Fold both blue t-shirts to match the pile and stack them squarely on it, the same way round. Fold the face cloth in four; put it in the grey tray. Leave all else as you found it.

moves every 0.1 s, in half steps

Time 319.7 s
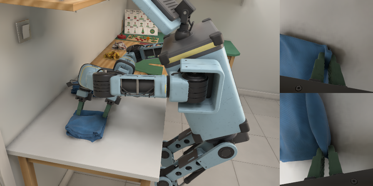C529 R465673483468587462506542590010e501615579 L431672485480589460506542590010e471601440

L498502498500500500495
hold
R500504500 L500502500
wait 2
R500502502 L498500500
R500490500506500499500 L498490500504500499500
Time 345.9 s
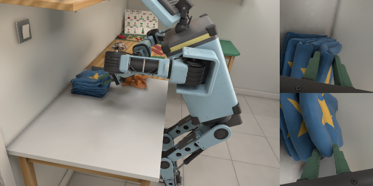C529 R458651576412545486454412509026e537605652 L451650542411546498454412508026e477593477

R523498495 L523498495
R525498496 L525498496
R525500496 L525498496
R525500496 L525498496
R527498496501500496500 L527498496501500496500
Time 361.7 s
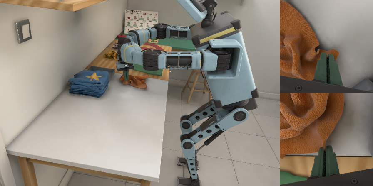C529 R490665617514599500401514502003e547595656 L490664583514599504405514473003e522601515

R519448495499504504500 L507446479499514506500
R523432495501506506500 L508432473499516506500
R523436493501506506500 L512436474499516504500
R521438493501506506500e512458524 L510438473499516506500e495458467
R521438495499506504500 L508438473497516506500
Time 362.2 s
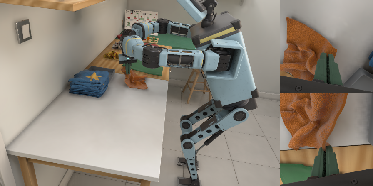C529 R495650615508600500401508507003e551585664 L492649577508600502401508486003e521591506

R521436495499506504500 L510436473497516506500
R521436495499506506500 L510436475499518504500
R521434493501506506500 L510434475499516504500
R521432493e511460510 L512432476499514504500
R521430493502504502500e512456504 L512430477499514504500
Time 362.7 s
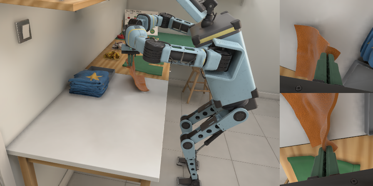C529 R501632613504600500401504512003e554576668 L495631570504600500400504501003e521582498

R519432493499506504500 L510430477500514502500e505464481
R521436495500506502500 L512434477500514502500e505466479
R519428495502504502500e506476501 L509428479501514504500e509460479
R519428493501504504500e510464500 L510430477499514504500
R519440493e512460498 L510438477500514502500
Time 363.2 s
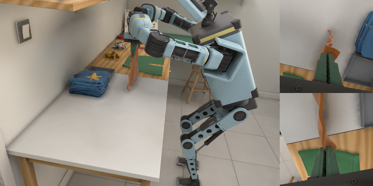C529 R506613612501600500401501516003e557566669 L498612564500600500401500514003e523572493

R512460498500502502500 L508462487
R504486499500502500500 L503486496500504500500
hold
hold
L500500500
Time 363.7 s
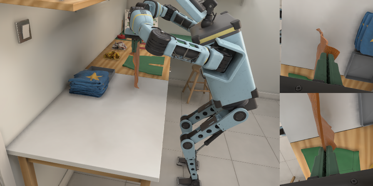C529 R508608611500600500402500517003e558563669 L499607562500600500402500518003e524570492

hold
hold
hold
hold
hold
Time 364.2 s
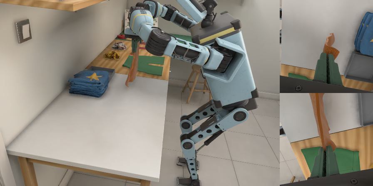C529 R508608611500600500401500517003e558563669 L499607562500600500402500518003e524570491

hold
hold
hold
hold
hold
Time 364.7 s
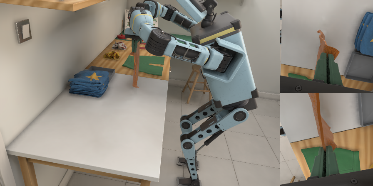C529 R508608611500600500401500517003e558563669 L499607562500600500402500518003e524570491

hold
hold
hold
hold
hold
